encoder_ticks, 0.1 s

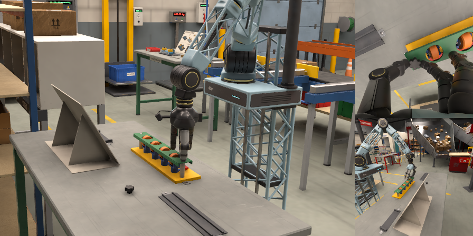R joints -62 42 -33 113 39 36 118, 547 354 106, 0 1 -100, -42 -91 -1, 24, tips 0 -23 175, 30 94 176, 0 25 178, -30 95 176. Torso joints 608. Base. Camera 1297 1668 645, -47 -85 -26, -88 47 3
1345,2524,1673,3337,2491,2457,3387,24,0,-23,175,30,94,176,0,25,178,-30,95,176,608,0,0,2048

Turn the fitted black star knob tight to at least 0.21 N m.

1364,2512,1698,3337,2458,2452,3299,25,0,-24,175,30,94,176,0,25,178,-30,95,176,608,0,0,2048
